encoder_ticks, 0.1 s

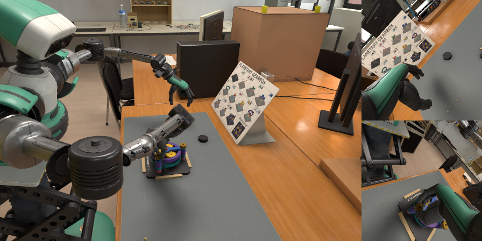R joints 107 42 -100 98 127 -68 -74, 457 -58 830, 0 1 -100, -50 86 1, 17, tips 15 30 125, 24 62 125, 6 61 125, -10 43 56, -22 42 51. L joints 114 70 -104 102 81 -50 20, 596 297 861, 0 0 -100, -96 28 0, 67, tips 15 -6 124, 24 -88 125, 6 -87 125, -10 -40 66, -21 -39 60. Torso joints 157. Base. Camera 401 -784 1377, 16 86 -49, 98 -17 2
3261,2528,913,3166,3493,1279,1200,17,15,30,125,24,62,125,6,61,125,-10,43,56,-22,42,51,3351,2844,866,3208,2967,1482,2275,67,15,-6,124,24,-88,125,6,-87,125,-10,-40,66,-21,-39,60,157,0,0,2048

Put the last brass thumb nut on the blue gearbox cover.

3288,2567,883,3223,3467,1367,1327,2,15,41,122,23,57,123,6,53,122,-11,43,56,-21,41,52,3351,2845,866,3210,2966,1481,2277,66,15,-6,124,24,-87,125,6,-87,125,-10,-40,66,-21,-39,60,157,0,0,2048
